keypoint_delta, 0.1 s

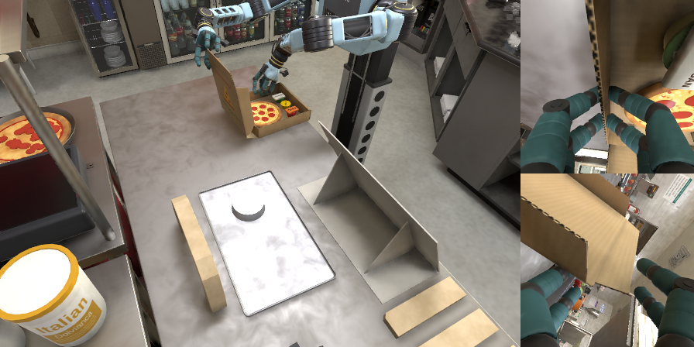R -181 550 1067, 16 17 -97, 47 -88 -7, 62, tips 18 -38 130, 19 40 131, -19 40 131, -19 -40 131. L -3 775 1190, -48 86 -15, 46 11 -88, 0, tips 18 6 129, 19 -6 130, -19 -8 130, -19 4 129. Base. Camera 811, 0 73 68, 100 0 0

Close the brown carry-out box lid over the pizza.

R533467518547494504542501520t500502501m500499500r500500500 L500501499500501501500501501t500472480i500541462m500540465r500462465 B500500500
